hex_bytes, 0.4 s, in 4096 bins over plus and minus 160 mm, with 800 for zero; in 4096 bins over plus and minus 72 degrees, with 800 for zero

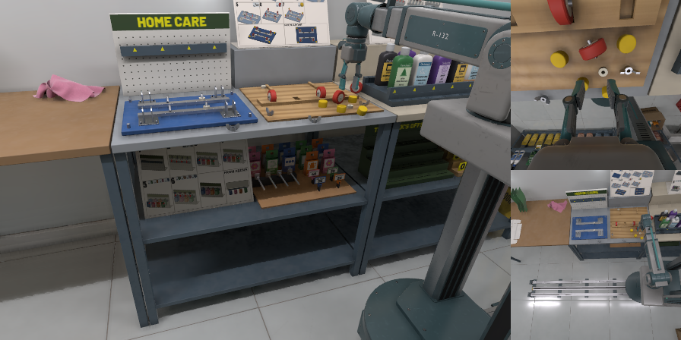R 334 311 1182, -1 100 0, 96 1 27, 38. Base. Camera 1202, 1 49 87, 100 -1 0

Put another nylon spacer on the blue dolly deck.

7F484988B8068078149AD800800800
